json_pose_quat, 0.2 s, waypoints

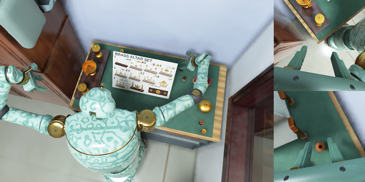R 568 -543 70, 25 47 -85, 88 -47 0, 38. L 342 311 410, 13 -29 -95, -92 -39 -1, 58. Base. Camera -115 -197 1444, 35 0 -94, -6 -100 -2
{"right": {"position": [0.568, -0.543, 0.070], "rotation": [0.142, -0.823, -0.497, -0.238], "gripper": 0.038}, "left": {"position": [0.342, 0.311, 0.410], "rotation": [0.085, 0.824, -0.543, 0.135], "gripper": 0.058}, "base": [0.000, 0.000, 0.000]}

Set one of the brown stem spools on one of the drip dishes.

{"right": {"position": [0.568, -0.543, 0.051], "rotation": [0.143, -0.822, -0.497, -0.238], "gripper": 0.041}, "left": {"position": [0.342, 0.312, 0.410]}}
